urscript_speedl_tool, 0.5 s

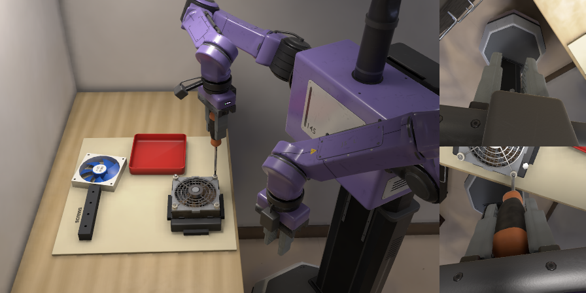R 6 716 927, 1 100 -1, -53 1 85, 30. L 133 765 619, 0 100 0, -68 0 74, 27. Camera 948, 1 64 77, 100 -2 0

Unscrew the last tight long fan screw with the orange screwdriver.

speedl(in_tool([0.000, 0.000, 0.000, 0.01, 0.02, 2.14]), a=5) # right
rq_move(200) # right
speedl(in_tool([0.000, 0.000, 0.000, 0.00, 0.00, 0.00]), a=5) # left
rq_move(183) # left
